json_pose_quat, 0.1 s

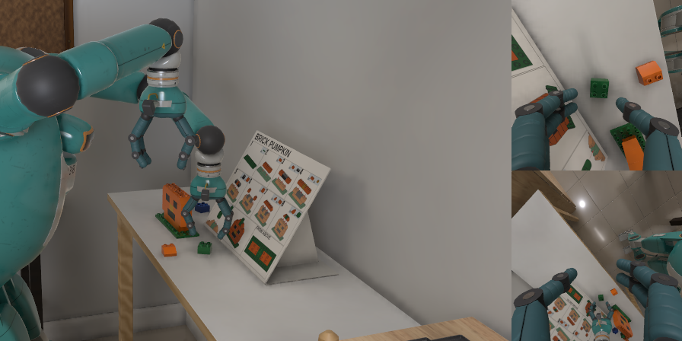R 338 -307 326, 1 1 -100, -92 39 -1, 56, tips 0 -37 146, 12 36 147, -12 36 147. L 475 29 54, 0 1 -100, -96 29 0, 55, tips 0 37 146, 12 -35 146, -12 -36 147. Base. Camera 234 -1679 681, 20 94 -26, 98 -19 4
{"right": {"position": [0.338, -0.307, 0.326], "rotation": [0.006, -0.554, 0.832, 0.000], "gripper": 0.056, "thumb": [0.000, -0.037, 0.146], "index": [0.012, 0.036, 0.147], "middle": [-0.012, 0.036, 0.147]}, "left": {"position": [0.475, 0.029, 0.054], "rotation": [0.002, -0.597, 0.802, 0.003], "gripper": 0.055, "thumb": [0.000, 0.037, 0.146], "index": [0.012, -0.035, 0.146], "middle": [-0.012, -0.036, 0.147]}, "base": [0.000, 0.000, 0.000]}

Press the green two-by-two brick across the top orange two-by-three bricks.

{"left": {"position": [0.476, 0.026, 0.051], "rotation": [0.004, -0.594, 0.804, 0.001]}}
